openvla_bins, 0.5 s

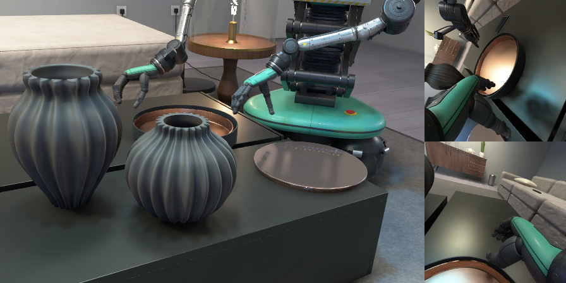R -258 -121 1458, -26 96 -5, -95 -27 -15, 36, tips 15 22 124, 21 72 125, 4 72 125, -12 73 122, -28 75 109. L 129 -97 1498, -4 99 12, 100 3 9, 96, tips 15 12 123, 21 -102 125, 4 -106 125, -12 -107 122, -28 -104 102. Camera 810, 5 -93 -37

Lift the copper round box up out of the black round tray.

135 159 142 128 128 128 94 128 128 128 128 128 128 128 128 128 128 128 128 128 128 128 108 158 140 128 128 128 255 128 128 128 128 128 128 128 128 128 128 128 128 128 128 128
